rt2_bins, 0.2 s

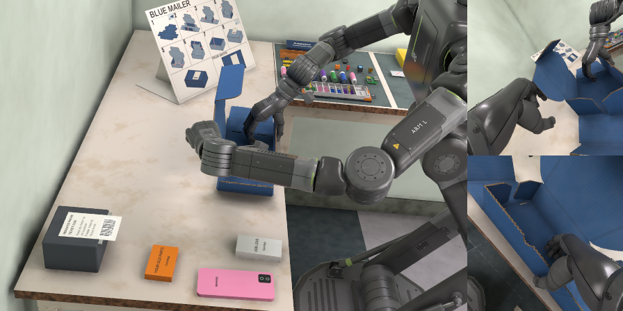R 418 -63 839, -8 -2 -100, 94 33 -8, 59, tips 16 12 124, 20 91 124, 4 79 125, -12 79 121, -27 81 109. L 566 168 933, 8 -53 -84, -31 79 -53, 25, tips 15 -19 124, 15 -74 125, 6 -43 74, -10 -40 66, -21 -39 60. Base. Camera 496 1343 1694, 0 -84 -55, -99 -6 9

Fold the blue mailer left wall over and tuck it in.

0 128 128 128 128 128 128 138 128 128 128 128 128 128 128 128 128 128 128 128 128 128 128 114 127 130 128 128 128 190 128 128 128 128 128 128 128 128 128 128 128 128 128 128 128 128 128 128
